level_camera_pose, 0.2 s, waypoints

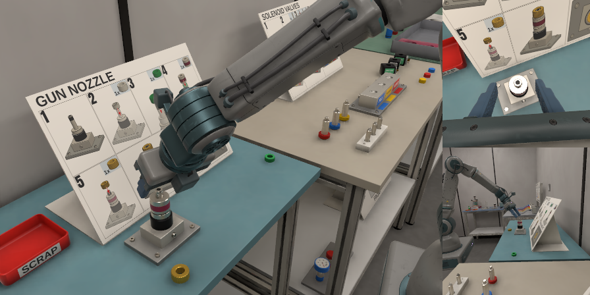R -104 408 568, -36 79 49, 81 0 59, 58. Camera 547, 0 51 86, 100 0 0
R474602392464579549581500559058

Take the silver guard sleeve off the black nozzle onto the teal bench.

R474602394464577553583501556058
